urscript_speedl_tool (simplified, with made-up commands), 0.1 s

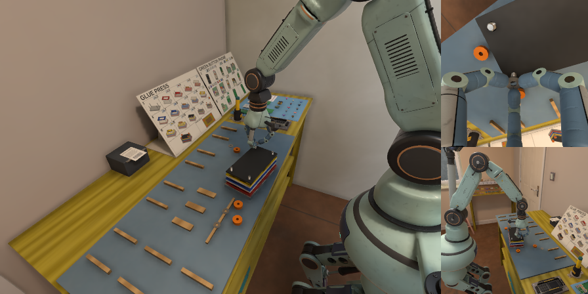R 113 468 676, 0 100 1, -100 0 -3, 15, tips 0 -17 132, 13 7 133, -13 7 133. Base. Camera 575, -3 58 82, 100 5 0

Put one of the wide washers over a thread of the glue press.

speedl(in_tool([0.001, -0.001, 0.022, 0.00, 0.00, 0.00]), a=5)
rq_move(254)
set_thumb([0.000, 0.000, 0.000])
set_index([0.000, 0.000, 0.000])
set_middle([0.000, 0.000, 0.000])
set_base([0.000, 0.000, 0.00])
